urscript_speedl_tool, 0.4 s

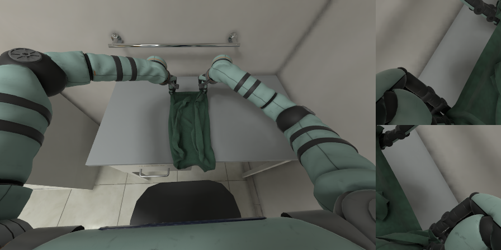R 78 467 481, 2 100 -4, -39 5 92, 0, tips 11 28 104, 19 42 105, 2 41 106. L -74 467 474, -1 100 -4, -29 -4 -95, 1, tips 12 -29 105, 18 -43 106, 4 -42 107. Base. Head -3 52. Camera 732, 1 86 51, 100 -1 0

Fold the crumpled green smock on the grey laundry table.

speedl(in_tool([0.012, -0.035, -0.067, -0.10, 0.01, 0.00]), a=5) # right
rq_move(255) # right
set_thumb([0.000, 0.000, 0.000]) # right
set_index([0.000, 0.000, 0.000]) # right
set_middle([0.000, 0.000, 0.000]) # right
speedl(in_tool([0.012, 0.035, -0.067, 0.11, -0.01, 0.00]), a=5) # left
rq_move(255) # left
set_thumb([0.000, 0.000, 0.000]) # left
set_index([0.000, 0.000, 0.000]) # left
set_middle([0.000, 0.000, 0.000]) # left
set_base([0.000, 0.000, 0.000])
set_head([0.00, 0.00])
